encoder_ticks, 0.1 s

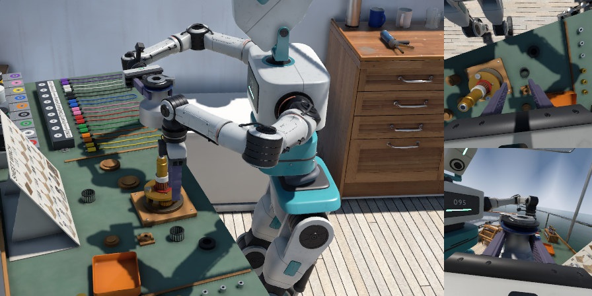R joints 93 46 -98 84 3 73 -96, 437 -43 307, -35 94 -2, 94 35 0, 58. L joints 117 60 -109 116 -77 88 -121, 407 270 150, 3 0 -100, -10 100 0, 58. Torso joints 363. Base. Camera 459 1716 1116, -11 -86 -50, -99 12 2
3101,2575,930,3007,2084,2876,955,58,3378,2727,813,3366,1169,3051,675,58,363,0,0,2048

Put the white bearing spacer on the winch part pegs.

3101,2576,931,3009,2087,2876,955,48,3418,2663,857,3386,1173,3060,792,58,363,0,0,2048
